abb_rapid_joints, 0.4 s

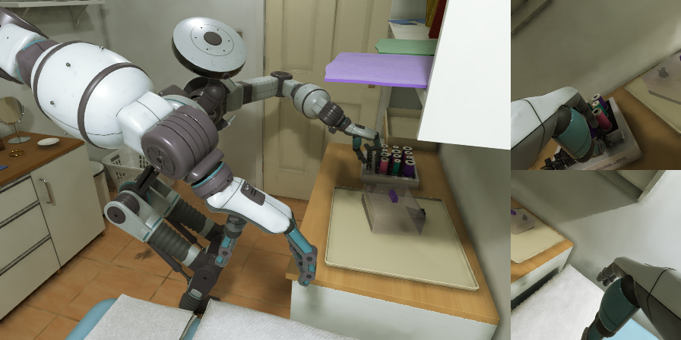R joints 66 138 -46 109 -36 39 153, 472 -684 290, 0 0 -100, 100 0 0, 119, tips 21 -14 152, 30 130 154, 6 130 155. L joints 121 67 -91 126 33 -62 74, 758 252 84, 32 -1 -95, -95 1 -32, 16, tips 21 -33 153, 23 -84 155, 9 -54 91. Torso joints 278. Base. Camera 551 -1133 701, -18 87 -45, 98 20 0
T_ROB_R: MoveAbsJ [65.8,138.2,-45.6,109.0,-35.7,39.3,153.2], vmax, fine, tool0;
T_ROB_R: g_MoveTo 119.0;
T_ROB_R: Set_thumb [21.3,-13.5,151.9];
T_ROB_R: Set_index [30.0,129.6,153.6];
T_ROB_R: Set_middle [5.7,130.3,154.5];
T_ROB_L: MoveAbsJ [121.1,66.7,-90.6,125.7,32.6,-62.1,73.7], vmax, fine, tool0;
T_ROB_L: g_MoveTo 15.5;
T_ROB_L: Set_thumb [21.1,-33.0,153.4];
T_ROB_L: Set_index [22.7,-83.6,154.9];
T_ROB_L: Set_middle [8.8,-54.3,91.0];
Set_torso [278.1];
Set_base [0.0,0.0,0.0];

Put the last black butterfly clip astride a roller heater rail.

T_ROB_R: MoveAbsJ [65.8,138.1,-45.6,108.9,-35.7,39.4,153.2], vmax, fine, tool0;
T_ROB_L: MoveAbsJ [127.9,63.0,-90.1,119.2,51.7,-53.9,54.0], vmax, fine, tool0;
T_ROB_L: g_MoveTo 17.1;
T_ROB_L: Set_thumb [21.2,-32.0,153.5];
T_ROB_L: Set_index [22.1,-84.7,154.9];
T_ROB_L: Set_middle [8.8,-54.3,92.3];
Set_base [0.0,0.2,0.0];
